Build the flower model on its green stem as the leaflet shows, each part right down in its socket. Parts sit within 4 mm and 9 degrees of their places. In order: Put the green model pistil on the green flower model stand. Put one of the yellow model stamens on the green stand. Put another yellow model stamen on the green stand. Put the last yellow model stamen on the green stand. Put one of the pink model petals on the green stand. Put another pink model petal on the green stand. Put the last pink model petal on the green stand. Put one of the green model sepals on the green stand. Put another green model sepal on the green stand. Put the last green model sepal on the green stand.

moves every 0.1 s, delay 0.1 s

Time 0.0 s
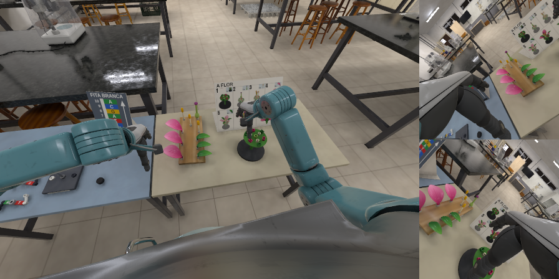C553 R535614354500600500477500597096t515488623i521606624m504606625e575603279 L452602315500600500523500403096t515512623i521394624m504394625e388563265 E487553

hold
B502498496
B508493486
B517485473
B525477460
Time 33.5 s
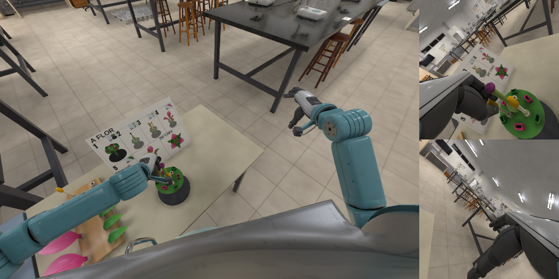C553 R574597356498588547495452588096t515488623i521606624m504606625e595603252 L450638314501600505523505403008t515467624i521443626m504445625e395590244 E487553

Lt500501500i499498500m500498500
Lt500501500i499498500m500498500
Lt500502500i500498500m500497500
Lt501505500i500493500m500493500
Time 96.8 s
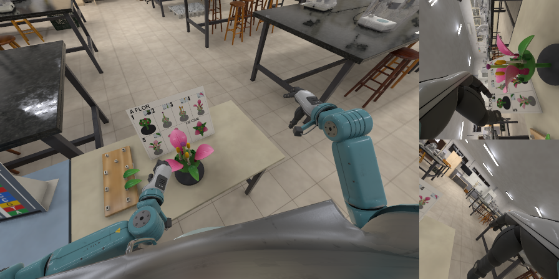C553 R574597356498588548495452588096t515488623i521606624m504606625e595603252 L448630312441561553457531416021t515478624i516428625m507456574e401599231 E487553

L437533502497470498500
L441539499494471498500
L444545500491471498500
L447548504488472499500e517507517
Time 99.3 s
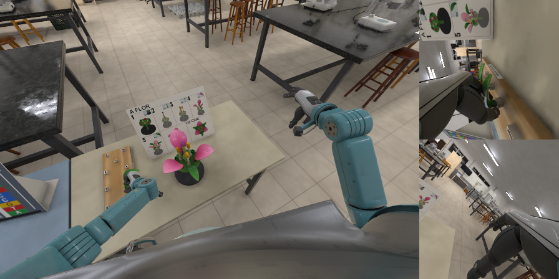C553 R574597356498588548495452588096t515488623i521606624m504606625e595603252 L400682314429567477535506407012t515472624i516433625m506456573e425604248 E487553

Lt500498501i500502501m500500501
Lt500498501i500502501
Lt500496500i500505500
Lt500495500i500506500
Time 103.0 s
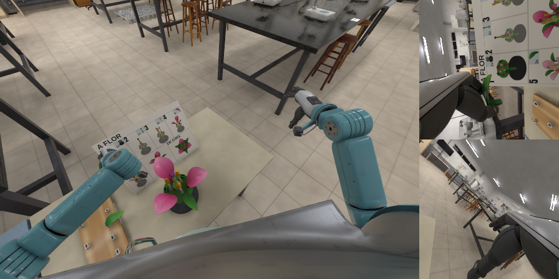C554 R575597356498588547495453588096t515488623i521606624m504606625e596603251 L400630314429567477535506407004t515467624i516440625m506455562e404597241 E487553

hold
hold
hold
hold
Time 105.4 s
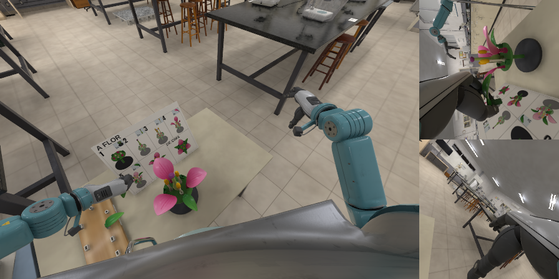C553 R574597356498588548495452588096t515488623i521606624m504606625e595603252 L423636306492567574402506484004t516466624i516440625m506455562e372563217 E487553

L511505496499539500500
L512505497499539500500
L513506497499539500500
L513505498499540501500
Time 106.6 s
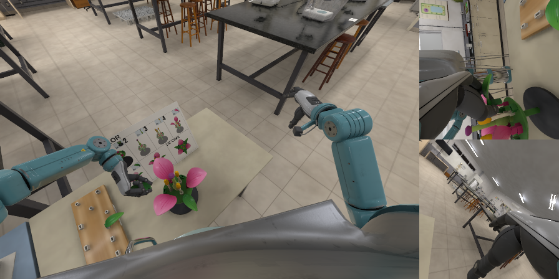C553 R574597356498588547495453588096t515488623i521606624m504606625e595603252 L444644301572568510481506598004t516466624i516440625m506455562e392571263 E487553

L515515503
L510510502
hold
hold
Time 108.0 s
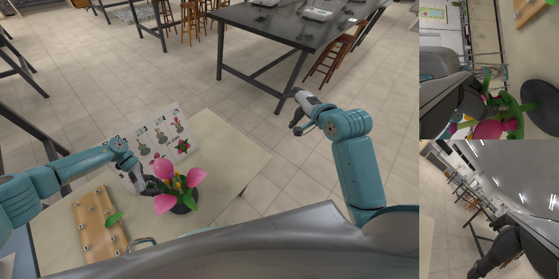C553 R574597356498588547495452588096t515488623i521606624m504606625e595603252 L454651303572568509483505598004t516466624i516440625m506455562e402577269 E487553

L501510500
L500511500
L500510500501500501500
L500505500
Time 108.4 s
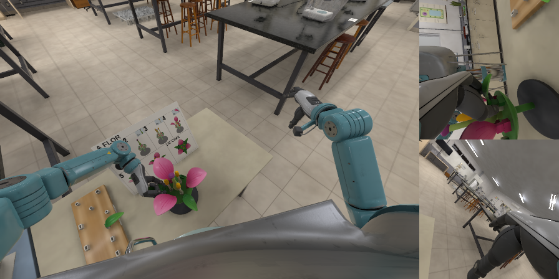C553 R574597356498588547495452588096t515488623i521606624m504606625e595603252 L454655303572569509483505598004t516466624i516440625m506455562e405579270 E487553

hold
hold
Lt501494498i501505498
Lt501500500i500501500
Lt500501500i500499500
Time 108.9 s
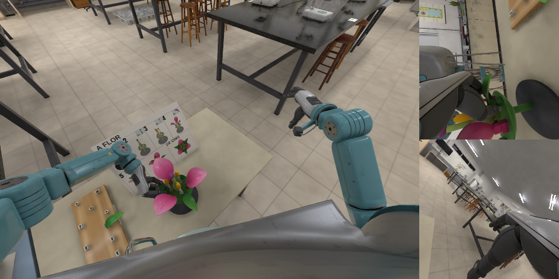C553 R574597356498588548495452588096t515488623i521606624m504606625e595603252 L454656303572569510483504598004t516466624i516439625m506455562e405579269 E487553

Lt500502500i500499500
Lt500502500i500498500
Lt500503500i500498500
Lt500509500i500491500m500501504
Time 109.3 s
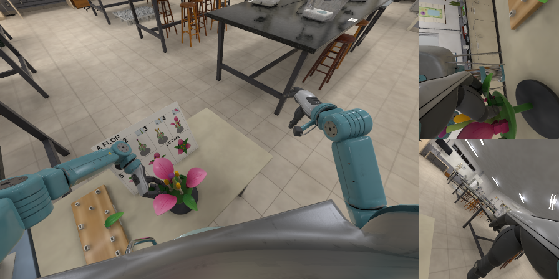C553 R574597356498588547495452588096t515488623i521606624m504606625e595603252 L454656303572569510483504598008t516469624i516436625m506455562e405579269 E487553

Li500492500m500501506
Lt499507500i499494500m500500506
Lm500500506
L500498500m500500505
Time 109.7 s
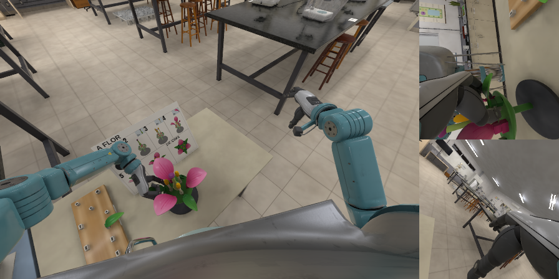C553 R574597356498588547495452588096t515488623i521606624m504606625e595603252 L454656303572569510483504598020t515477624i515429625m506456568e405579269 E487553

L500494500m500501504
L497487499m500501503
L492478498m500500502
L484471496500499499500
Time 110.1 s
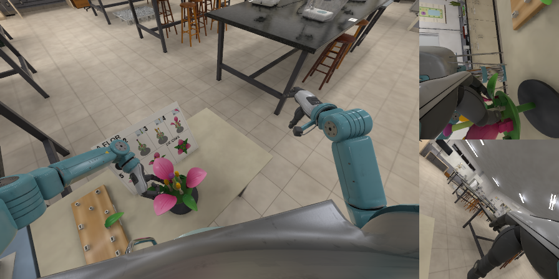C553 R574597356498588547495452588096t515488623i521606624m504606625e595603252 L452650302572569510483504598021t515478624i515428625m507457574e400576268 E487553

L475467493501497498500
L468468488504492496500
L464471483508485493500
L469476479511477490500
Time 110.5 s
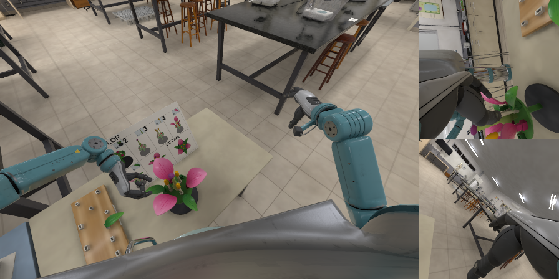C553 R574597356498588547495452588096t515488623i521606624m504606625e595603252 L442639299573566519474501597021t515478624i515428625m507456574e388570260 E487553

L478481478513471487500
L490484482512467485500
L499485489509464485500
L503485498506463485500
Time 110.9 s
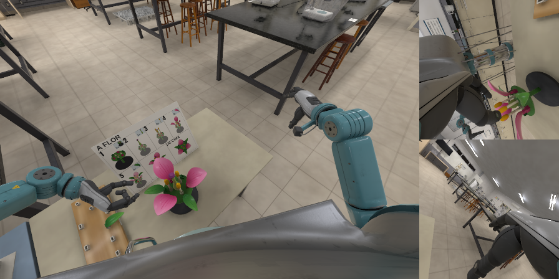C553 R574597356498588548495452588096t515488623i521606624m504606625e595603252 L435629293563544564430495572021t515478624i515428625m507456574e371562227 E487553

L503485505504463484500
L499486511502463484500
L493488515500463485500e502503477
L485492516498463485500e504507479
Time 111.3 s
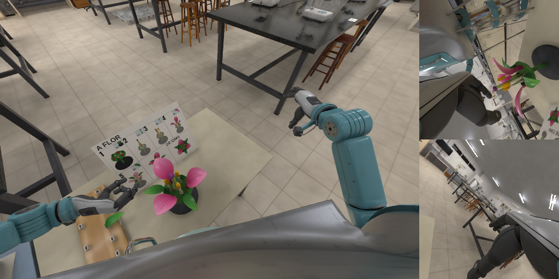C553 R574597356498588547495452588096t515488623i521606624m504606625e595603252 L433622298528531591404512526021t515478624i515428625m507456574e371561214 E487553

L476497516497462485500e507512478
L468503512496462486500
L463508506495462487500
L460514498494461487500
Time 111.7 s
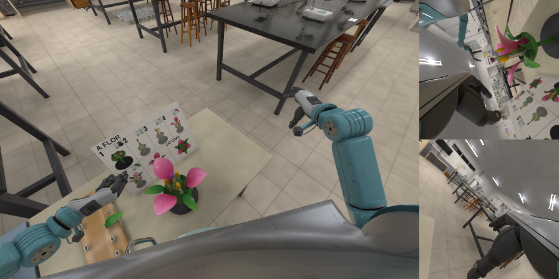C553 R574597356498588548495452588096t515488623i521606624m504606625e595603252 L419623303485536592409531474021t515478624i515428625m507456574e374566204 E487553

L458520491493460488500e517520473
L459526484492460489500
L462531479491460490500
L467534475491460491500
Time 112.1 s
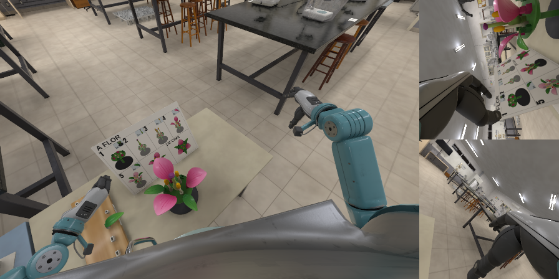C553 R574597356498588547495452588096t515488623i521606624m504606625e595603252 L401633296448551568443537427021t515478624i515428625m507456574e382574194 E487553

L473536472490460492500
L481537470489460493500
L488537471488460494500
L494536474488460495500
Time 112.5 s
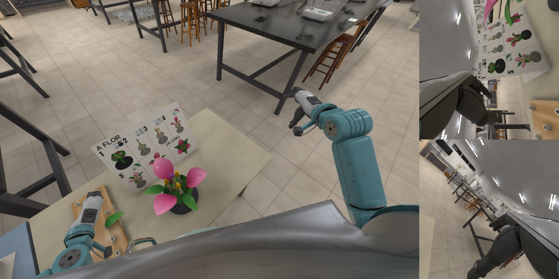C553 R574597356498588547495452588096t515488623i521606624m504606625e595603252 L392648283428565524494528404021t515478624i515428625m507456574e395588190 E487553

L499534479488460496500
L502534485487462497500
L504534492488466498500
L505533497491474499500
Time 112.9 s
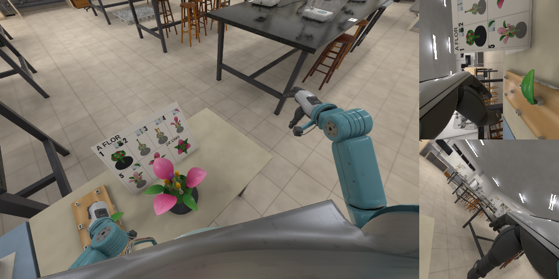C553 R574597356498588547495452588096t515488623i521606624m504606625e595603252 L392662274432568474545511411021t515478624i515428625m507456574e416604200 E487553

L504531500494484499500
L502526501497492500500
L501518500499497500500
L501510500
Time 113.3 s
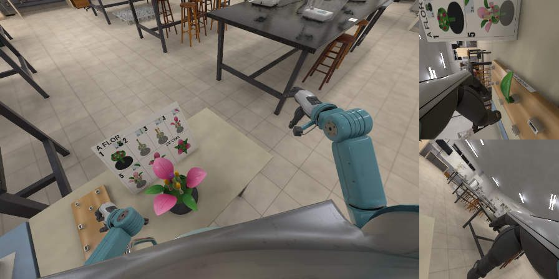C553 R574597356498588547495452588096t515488623i521606624m504606625e595603252 L393673274437566460558506419021t515478624i515428625m507456574e424609209 E487553

L500504500
hold
L500500500
hold
L500502500t500498500i500502500
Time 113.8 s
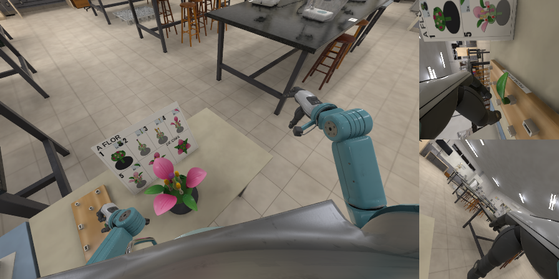C553 R574597356498588547495452588096t515488623i521606624m504606625e595603252 L393674274437567460558506419021t515478624i515428625m507456574e424609209 E487553

L500508500i500501500
L500515500t501494499i501506499m500500498
L500518500t500501500i500500501m499500500
L500518499t500497500i500504500m499500500
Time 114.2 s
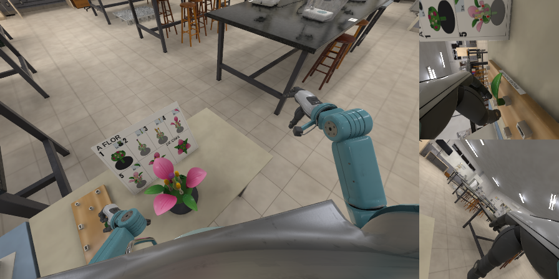C553 R574597356498588547495452588096t515488623i521606624m504606625e595603252 L393679273437567460558506419016t515475624i516432625m506456573e425609211 E487553

L500511499t500501501i500500501m500500501
L500504500t500497500i500504499
Lt500500501i499500500
Li500499500
Lt500501500
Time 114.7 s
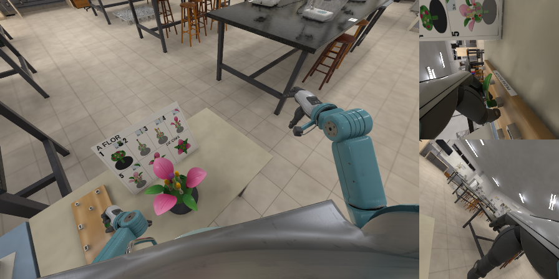C553 R574597356498588547495452588096t515488623i521606624m504606625e595603252 L393682273437567460558506419015t515474625i515432625m506456574e426610213 E487553

Lt500494500i500505500
Li500505500
Lt500494500i500505500
Lt500494500i501505500
Lt499495500i500505500
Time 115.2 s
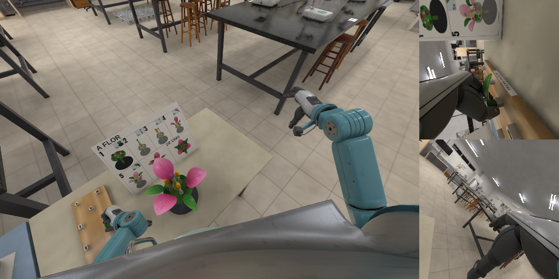C553 R574597356498588547495452588096t515488623i521606624m504606625e595603252 L393682273437567460558506419007t515468625i515437626m506456574e426610213 E487553

Lt500498499i500502499
Lt501494498i501506498m500500499
Lt501488496i501510497m500500497
Lt502486495i502512496
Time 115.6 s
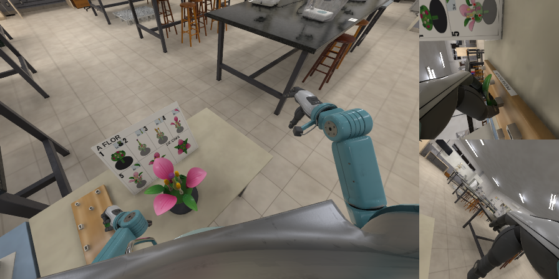C553 R574597356498588547495452588096t515488623i521606624m504606625e595603252 L393682273437567460558506419005t515468625i516439625m506456574e426610213 E487553

Lt501487496m500500497
L501497501t501487496m500500497
L501493501m500500497
L501486501m500500497
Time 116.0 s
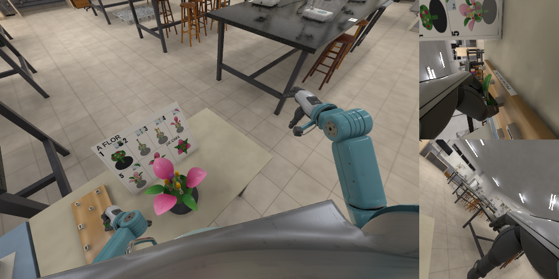C553 R574597356498588548495452588096t515488623i521606624m504606625e595603252 L393681273437567460558506419003t516466624i516440625m506456570e426610212 E487553

L500478500
L500469499499500500500m500500497e489496488
L500460499
L500449500m500500497
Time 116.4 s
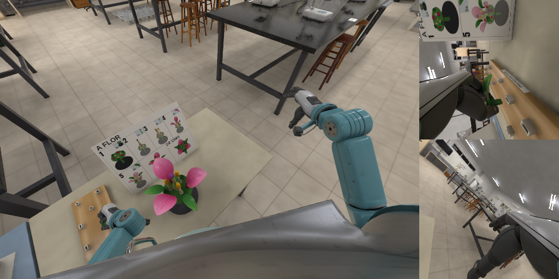C553 R574597356498588548495452588096t515488623i521606624m504606625e595603252 L393673273437567460558506419003t515466624i516440625m507456567e423609208 E487553

L499439500
L500432500
L500428500t502487496m500499498
L499429500
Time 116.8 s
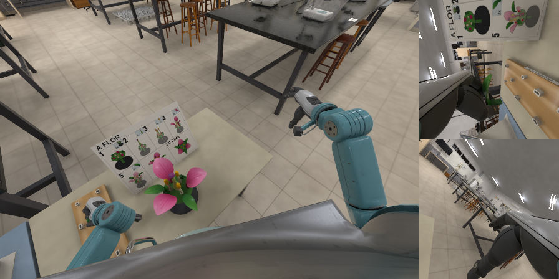C553 R574597356498588548495452588096t515488623i521606624m504606625e595603252 L393648273437567460558506419003t515466624i516440625m507456564e418606203 E487553

L499432500
L500442500
L500458500
L500476500e493499512
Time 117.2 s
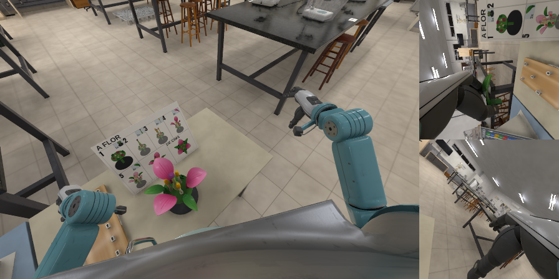C553 R574597356498588548495452588096t515488623i521606624m504606625e595603252 L393620273437567460558506419004t516466624i516440625m507455562e414605206 E487553

L499490500
hold
hold
hold
